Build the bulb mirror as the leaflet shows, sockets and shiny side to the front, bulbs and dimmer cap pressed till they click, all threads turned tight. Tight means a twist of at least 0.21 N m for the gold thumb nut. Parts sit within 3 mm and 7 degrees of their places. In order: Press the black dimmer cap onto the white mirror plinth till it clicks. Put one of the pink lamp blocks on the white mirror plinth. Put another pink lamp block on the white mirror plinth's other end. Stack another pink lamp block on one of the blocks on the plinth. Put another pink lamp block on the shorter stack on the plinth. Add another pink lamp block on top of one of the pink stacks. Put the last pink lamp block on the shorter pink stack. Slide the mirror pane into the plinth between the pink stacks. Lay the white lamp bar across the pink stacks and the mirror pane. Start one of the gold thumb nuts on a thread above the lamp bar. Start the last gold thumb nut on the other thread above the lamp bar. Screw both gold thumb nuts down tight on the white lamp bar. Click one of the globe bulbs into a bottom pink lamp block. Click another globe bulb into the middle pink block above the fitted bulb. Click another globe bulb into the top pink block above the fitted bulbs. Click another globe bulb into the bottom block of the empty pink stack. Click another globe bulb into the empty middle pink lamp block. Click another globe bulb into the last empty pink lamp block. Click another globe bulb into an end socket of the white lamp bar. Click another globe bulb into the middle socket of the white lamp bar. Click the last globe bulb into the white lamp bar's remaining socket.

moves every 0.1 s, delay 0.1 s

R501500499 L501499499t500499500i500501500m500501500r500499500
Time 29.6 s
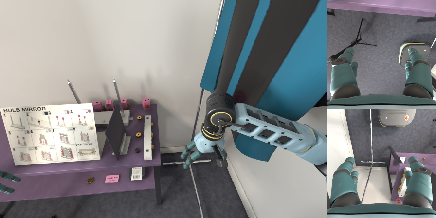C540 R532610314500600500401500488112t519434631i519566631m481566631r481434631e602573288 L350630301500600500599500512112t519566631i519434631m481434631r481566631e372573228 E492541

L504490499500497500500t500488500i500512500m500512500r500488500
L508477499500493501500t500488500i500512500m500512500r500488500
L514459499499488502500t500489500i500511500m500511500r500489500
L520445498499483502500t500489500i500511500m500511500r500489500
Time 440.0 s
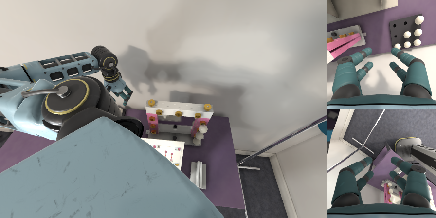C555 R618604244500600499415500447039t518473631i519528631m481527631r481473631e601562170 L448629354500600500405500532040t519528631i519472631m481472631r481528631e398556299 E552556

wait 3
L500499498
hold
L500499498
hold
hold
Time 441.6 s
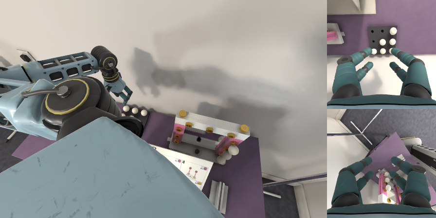C555 R618604243500600499415500447039t518473631i519528631m481527631r481473631e601562165 L448630354500600500405500532040t519528631i519472631m481472631r481528631e402556298 E552556

B495519532
hold
hold
hold
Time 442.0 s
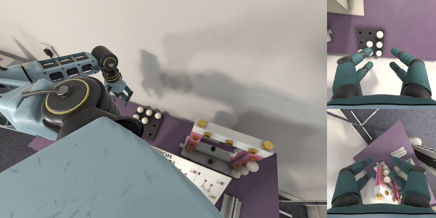C555 R619604243500600499415500447039t518473631i519528631m481527631r481473631e602562169 L449630353500600500405500532040t519528631i519472631m481472631r481528631e400556298 E552556

hold
hold
hold
hold
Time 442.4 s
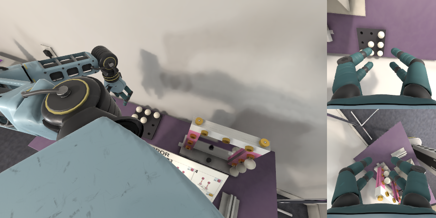C555 R618605244500600499415499447039t518473631i519528631m481527631r481473631e600562171 L448629354500600500405500532040t519528631i519472631m481472631r481528631e398556299 E552556

hold
hold
hold
hold
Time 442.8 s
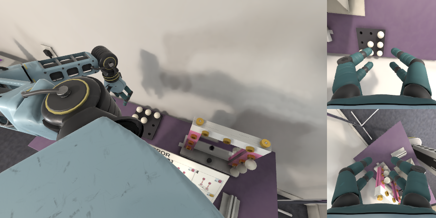C555 R618604244500600499415500447039t518473631i519528631m481527631r481473631e601562171 L448629354500600500405500532040t519528631i519472631m481472631r481528631e398556299 E552556

hold
hold
R499502499 L499502499
R500509499e500509500 L500509499e500509501
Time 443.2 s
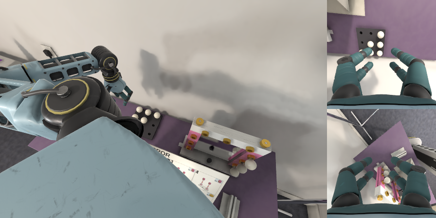C555 R618604244500600499415500447039t518473631i519528631m481527631r481473631e601562170 L448629354500600500405500532040t519528631i519472631m481472631r481528631e398556299 E552556

R500519499e500518500 L500518499e500518501
R500527499e500526500 L500526499e500526500
R499530499e500528499 L499530499e500527501
R499530499e500529499 L499530499e500527501
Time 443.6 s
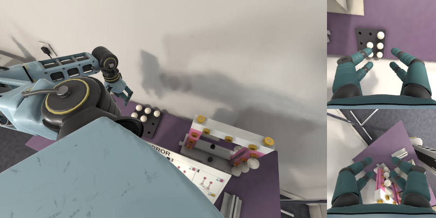C555 R618605244500600499415499447039t518473631i519528631m481527631r481473631e601561170 L448630354500600500405500532040t519528631i519472631m481472631r481528631e398555299 E552556

R499525498e500528500 L499526499e500527499
R500517499e500522501 L500517499e499525499
hold
hold
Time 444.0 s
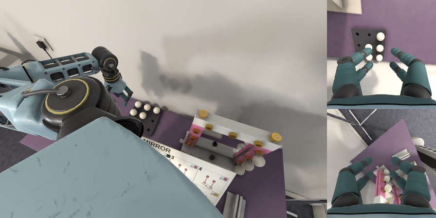C555 R618605244500600500415500447039t518473631i519528631m481527631r481473631e601561170 L448630354500600500405500532040t519528631i519472631m481472631r481528631e398555299 E552556

hold
R499500498 L499500499
hold
hold
L495501495501495496500t500502500i500498500m500498500r500502500e497496488
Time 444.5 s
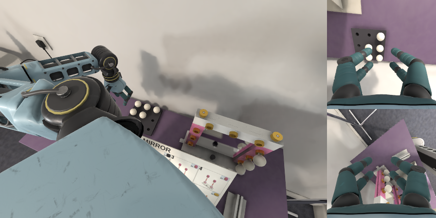C555 R618604244500600499415500447039t518473631i519528631m481527631r481473631e601562170 L448629354500600500405500532040t519528631i519472631m481472631r481528631e398556299 E552556

L491502490501490491500e495490477
R499500499 L484504485501484485500e494482465
Re500500500 L481505481500480480500e495469462
L478506479499477478500e500444474
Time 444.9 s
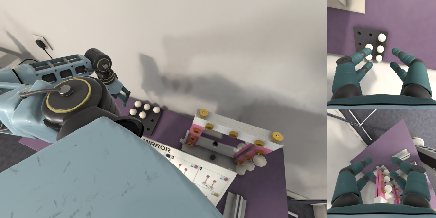C555 R618604243500600499415499447039t518473631i519528631m481527631r481473631e601562170 L446630352508600501403508523043t519530631i519471631m481471631r481529631e397553293 E552556

L478506478498476477500e507429492
L476505480497475477500e512434505
L475505482496475477500e511454506
L475506483494474478500e507475503
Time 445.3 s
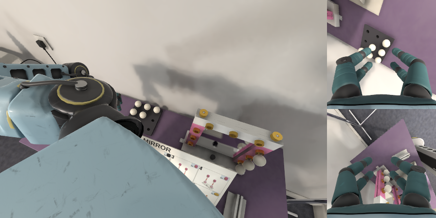C555 R618605244500600500415500447039t518473631i519528631m481527631r481473631e601562171 L440632345535594504406535495043t519530631i519470631m481470631r481529631e398533287 E552556

L477505483493473480500e504489501
L481504483492472482500e502494500
L485502485492471485500e502494499
L490500488493470489500e504489502
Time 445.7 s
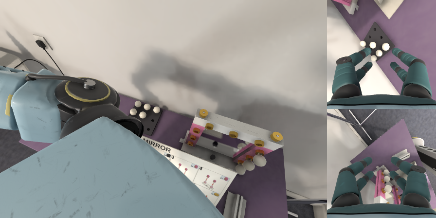C555 R618604244500600499415500447039t518473631i519528631m481527631r481473631e601562170 L432634339554583511424554464043t519530631i519470631m481470631r481529631e400526288 E552556

L494499491493468493500e507485505
L499497494494467497500e510479508
L503496497495466499500e511477509
L505495499497466500500e511478509
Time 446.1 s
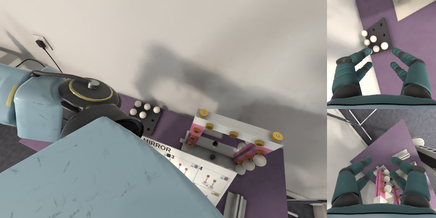C555 R618604244500600499415500447039t518473631i519528631m481527631r481473631e601562171 L429634336556579525449557435043t519530631i519470631m481470631r481529631e402521289 E552556

L505495499498466500500e510482507
L505495498500466499500e508487505
L505495498501466497500e506491503
L505496499503466496500e502497501
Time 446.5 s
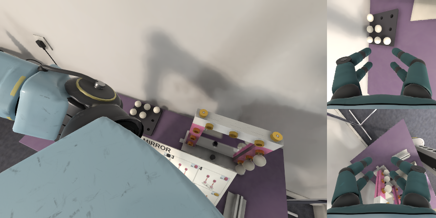C555 R618605244500600499415500447039t518473631i519528631m481527631r481473631e601562170 L431632336542580543479555419043t519530631i519470631m481470631r481529631e406515292 E552556

L504496500504466495500e500502502
L504498500506467493500e497507508
L504500500507468490500e495514516
L505507500507471485500e491525524
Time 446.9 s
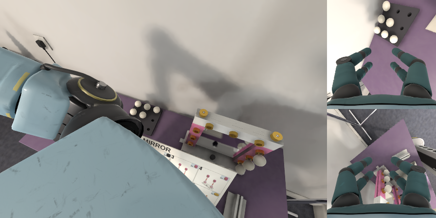C555 R618604244500600500415500447039t518473631i519528631m481527631r481473631e601562171 L433630337526576560516558420043t519530631i519470631m481470631r481529631e406514293 E552556

L505514502508475481500e495536549
L505523504508480476500e511552587
L506531505507484473500e529569604
L509538505506489469500e542585596
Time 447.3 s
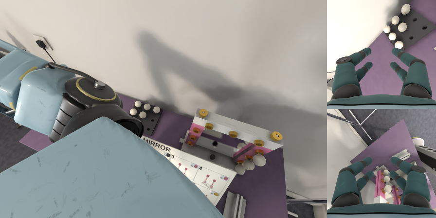C555 R618605244500600500415500447039t518473631i519528631m481527631r481473631e601562171 L435634338520565573551557436043t519530631i519470631m481470631r481529631e405525309 E552556

L511543505505493467500
L511546505504497466500
L511548505503499466500e546589523
L511547504502501468500e533578501
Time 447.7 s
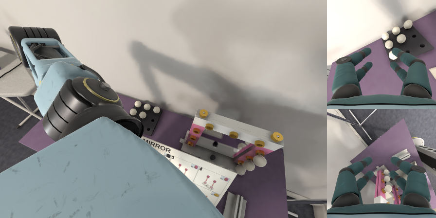C555 R618604244500600499415500447039t518473631i519528631m481527631r481473631e601562170 L437648339534551579575536445043t519530631i519470631m481470631r481529631e421555336 E552556

L510545503501501471500e520565486
L507537501500501476500e510549481
L505527501500501482500e504534482
L502516501e500518488
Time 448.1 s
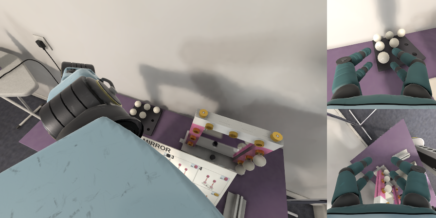C555 R618604244500600500415500447039t518473631i519528631m481527631r481473631e601562170 L442663341552534579582508443043t519530631i519470631m481470631r481529631e431580334 E552556

L501507500500500496500
hold
hold
hold
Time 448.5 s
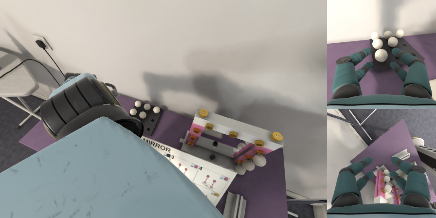C555 R618604244500600499415500447039t518473631i519528631m481527631r481473631e601562170 L442667342555529579582500443043t519530631i519470631m481470631r481529631e431585331 E552556

hold
hold
L499500500
L499500501
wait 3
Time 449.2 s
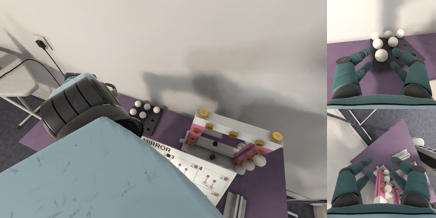C555 R618604244500600499415500447039t518473631i519528631m481527631r481473631e601562170 L442667342555529579582500443043t519530631i519470631m481470631r481529631e431585331 E552556

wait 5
L503504504502500498500
L507508510505500496500e501511492
L510512514507500495500e500515488
L510512515508500495500e500516486
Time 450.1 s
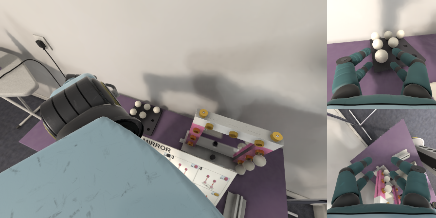C555 R618604244500600499415500447039t518473631i519528631m481527631r481473631e601562170 L443668344555526579582500443043t519530631i519470631m481470631r481529631e431586330 E552556

L509511513507500496500
L507509510506499496500
L504506506
hold
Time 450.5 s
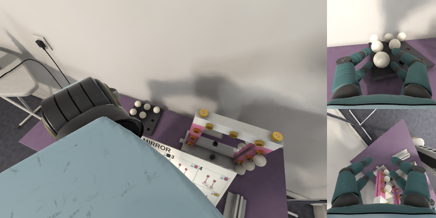C555 R618604244500600499415500447039t518473631i519528631m481527631r481473631e601562170 L447672349557516581582500443043t519530631i519470631m481470631r481529631e432592326 E552556

hold
hold
Lt500495500i500505500m500504500r500495500
hold
Lt500495500m500504500
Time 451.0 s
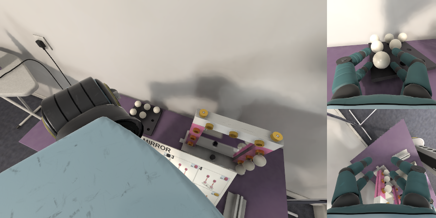C555 R618604244500600499415500447039t518473631i519528631m481527631r481473631e601562170 L447673349556515581582500443041t519529631i519471631m481471631r481529631e432593325 E552556

Lt500495500i500505500m500504500r500495500
Lt500495500i500505500m500504500r500495500
Lt500495500m500504500
Lt500495500i500504500m500504500r500495500
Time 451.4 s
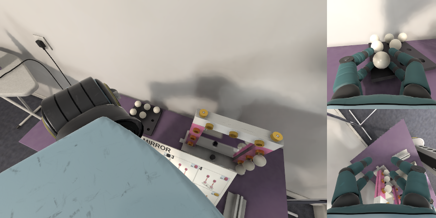C555 R618604244500600499415500447039t518473631i519528631m481527631r481473631e601562170 L447673349556515581582500443029t519522631i519477631m481476631r481523631e432593325 E552556

Lt500496500i500504500m500504500r500495500
Lt500496500i500504500m500499500r500501500
Lt500496500i500504500r500501500
Lt500496500i500504500m500499500
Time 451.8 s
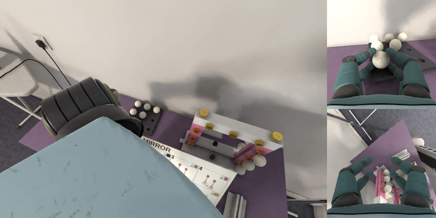C555 R618604244500600499415500447039t518473631i519528631m481527631r481473631e601562170 L447673349556515581582500443019t519516631i519482631m481478631r481520631e432593325 E552556

Lt500496500i500504500
Lt500495500i500505500
Lt500495500i500505500
Lt500495500i500505500
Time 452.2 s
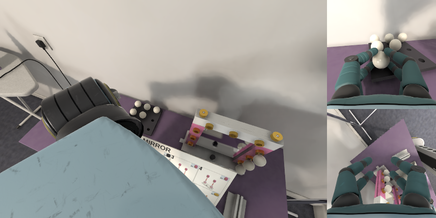C555 R618604244500600499415500447039t518473631i519528631m481527631r481473631e601562170 L447673349556515581582500443010t519512631i519485631m481477631r481521631e432593325 E552556

Lt500494500i500506500
L500500500t500494499i500506499
Li500507499
Li500508499
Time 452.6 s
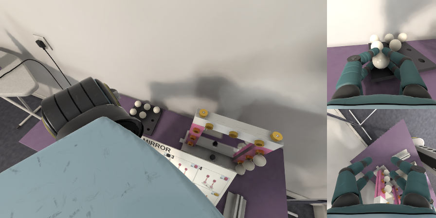C555 R618604244500600500415500447039t518473631i519528631m481527631r481473631e601562170 L447673349556514581582500443003t519508632i519488632m481477631r481521631e432593325 E552556

Lt499495498i500508497m500506499r500493498
Lt499491496i500513494m500512497r500487496
Lt500488494i500517491m500517495r500482494
Li500516491
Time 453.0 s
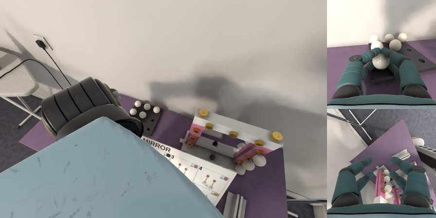C555 R618604244500600500415500447039t518473631i519528631m481527631r481473631e601562171 L447673350556514582582500443000t519506631i519492632m481478631r481520631e432593325 E552556

Lr500484494
hold
hold
L499487499
L500473499501501501500e488475513
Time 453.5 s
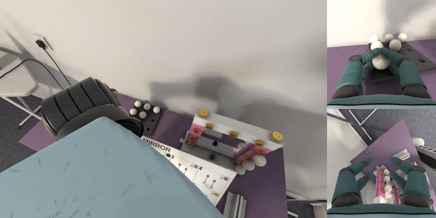C555 R618604244500600500415500447039t518473631i519528631m481527631r481473631e601562171 L447673350556515581582500443000t520504630i519492631m481479631r481519631e432593325 E552556

L506462497502505504500t499493497i500513494m500513496r500487496
L513462495503511508500t499492496i500514493m500514495r500485495
L522473491505518513500i500515492m500515494r500484494
L528486489507523517500
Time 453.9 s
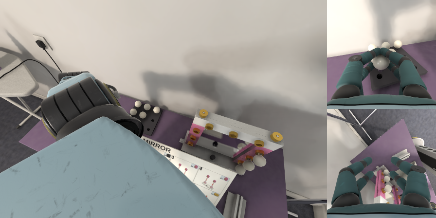C555 R618605244500600499415500447039t518473631i519528631m481527631r481473631e601562170 L450661348560517578578506438000t519504630i519492631m481479631r481519631e428583331 E552556

L531495487509527519500t499491496m500515495
L532498487511529519500
L531499487512529518500
L530499488514529516500
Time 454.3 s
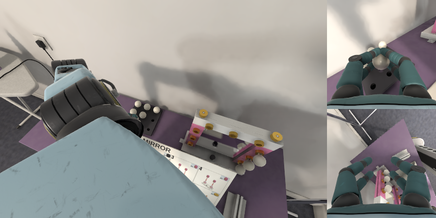C555 R618605244500600499415500447039t518473631i519528631m481527631r481473631e601562170 L461659344577525559552528420000t519504630i519492631m481479631r481519631e427575335 E552556

L529499488515529515500
L528498488517529514500
L526498488518529513500
L524498489519529511500
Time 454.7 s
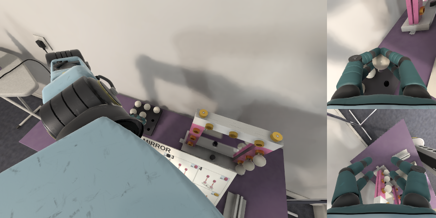C555 R618605244500600499415500447039t518473631i519528631m481527631r481473631e601562170 L472659339588531536517550415000t519504630i519492631m481479631r481519631e427569337 E552556

L523498490520528509500
L522497490521528507500
L521497490522528506500
L521497490522528504500
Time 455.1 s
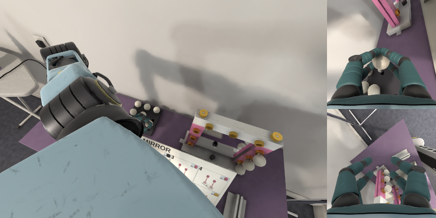C555 R618605244500600499415500447039t518473631i519528631m481527631r481473631e601562170 L480658335593534514485569430000t519504630i519492631m481479631r481519631e426565338 E552556

L521498490522528503500
L522498490522528501500
L523497489522527500500
L525497486521526500500
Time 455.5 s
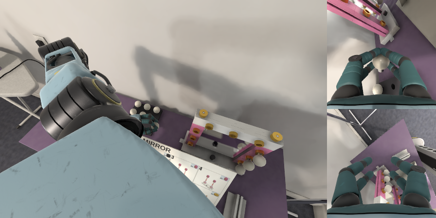C555 R618605244500600499415500447039t518473631i519528631m481527631r481473631e601562170 L487658331593536492464584459000t519504630i519492631m481479631r481519631e427563339 E552556

L529497483521525501500
L532497479521524503500
L535497476520522505500
L536497474518520506500
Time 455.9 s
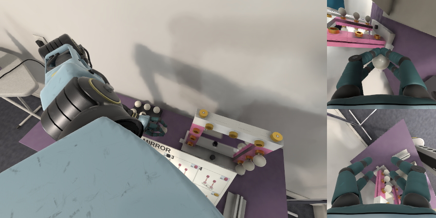C555 R618605243500600499415500447039t518473631i519528631m481527631r481473631e601562170 L498657324587542475456589494000t519504630i519492631m481479631r481519631e428561340 E552556

L532498476515517506500
L525498480511513505500
L515499488507508503500
Lt499493496i500513494m500513496r500487495
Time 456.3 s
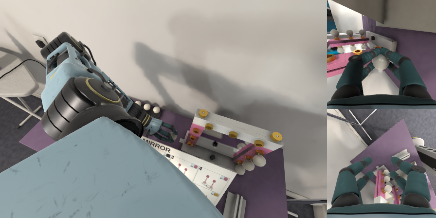C555 R618605244500600499415500447039t518473631i519528631m481527631r481473631e600562170 L508657316579552467451585518000t519504630i519492631m481479631r481519631e429561341 E552556

Lt499494497i500510495m500510497r500489496
hold
L499499499
hold
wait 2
